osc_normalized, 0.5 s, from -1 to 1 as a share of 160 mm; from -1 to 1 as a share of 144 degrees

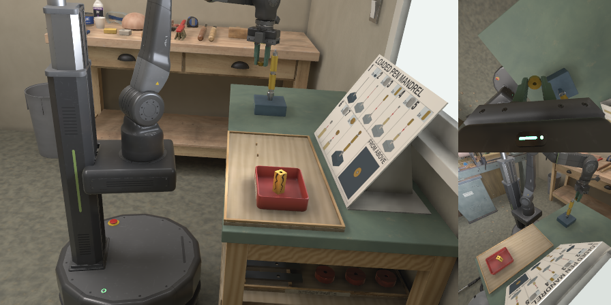R 495 151 983, 0 0 -100, 80 -60 0, 26. Camera 109 -1314 1346, 17 88 -44, 98 -16 6

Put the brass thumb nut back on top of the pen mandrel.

[0.028, -0.330, 0.588, 0.003, -0.001, 0.044, 1.00]
